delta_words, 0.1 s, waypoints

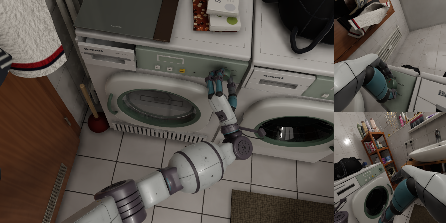R 391 854 28, 1 53 85, 96 -24 14, 119, tips 21 -14 152, 30 130 154, 6 130 155. L 224 859 544, 15 0 99, 76 64 -12, 34, tips 22 -28 153, 30 -82 154, 6 -83 154. Camera 1626, 3 90 43, 100 -3 0

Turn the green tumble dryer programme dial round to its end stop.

R right 0 tipaway 0t500500500i500500500m500500500 L left 1 up 1 near 1 tipaway 0 close 15t501476495i499514497m500508498
